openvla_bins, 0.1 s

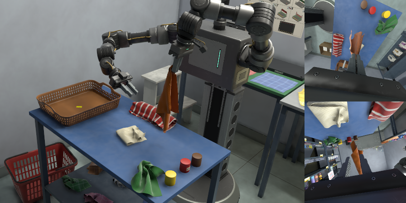R -95 -41 1682, 65 67 -37, 68 -29 67, 28. L 97 -137 1444, -24 80 55, -61 31 -73, 2. Base. Camera 947, 7 -88 -47

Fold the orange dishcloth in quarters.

128 128 128 128 128 128 64 128 128 128 128 128 128 0 128 128 128
